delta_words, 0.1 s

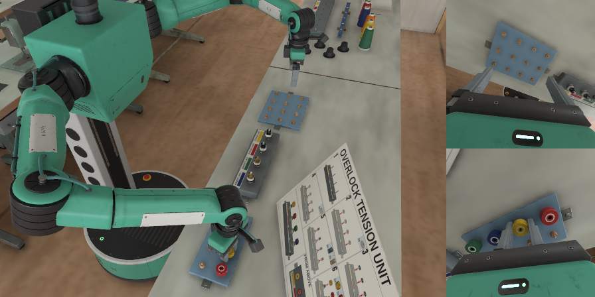R -1 821 438, 0 100 -1, -58 -1 -81, 29. L 251 679 1083, 0 100 0, -10 0 -99, 110. Base. Camera 848, -1 70 71, 100 2 0

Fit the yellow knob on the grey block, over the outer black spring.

R right 0 close 5 L right 0 B500500500
